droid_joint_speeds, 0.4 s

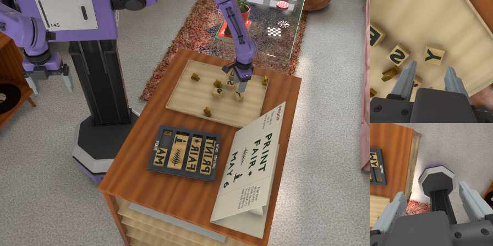R joints 133 10 60 83 107 96 -152, 489 0 412, 0 0 -100, 0 -100 0, 94. L joints 160 62 -58 88 -7 -34 47, 207 683 83, 0 0 -100, 98 18 0, 52. Torso joints 794. Base. Camera 1226 341 1156, -61 6 -79, 8 100 1

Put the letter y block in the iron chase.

[0.00, 0.00, 0.00, 0.00, 0.00, 0.00, 0.00, 0.00, -0.06, 0.00, 0.02, -0.04, 0.09, -0.03, -0.08, 0.45, 0.000, 0.000, 0.000, 0.000]
